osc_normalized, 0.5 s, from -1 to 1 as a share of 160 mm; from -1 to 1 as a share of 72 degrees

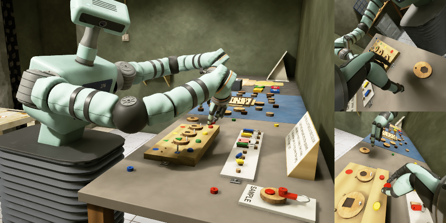R 577 87 863, -38 13 -92, 33 94 0, 8, tips 13 25 105, 13 54 106, 5 36 59. L 502 278 883, 0 0 -100, 18 98 0, 42, tips 13 -2 105, 13 -77 105, 5 -37 63. Base. Camera 776 -846 1118, -35 91 -23, 93 37 1

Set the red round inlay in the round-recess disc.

[-0.146, 0.083, -0.001, -0.090, -0.397, 0.166, 1.00, 0.000, 0.000, 0.000, 0.000, 0.000, 0.000, 0.000, 0.000, 0.000, 0.000, 0.000, 0.000, 0.000, 0.000, 0.000, -0.05, 0.000, 0.000, 0.000, 0.000, 0.000, 0.000, 0.000, 0.000, 0.000, 0.000, 0.000, 0.000]
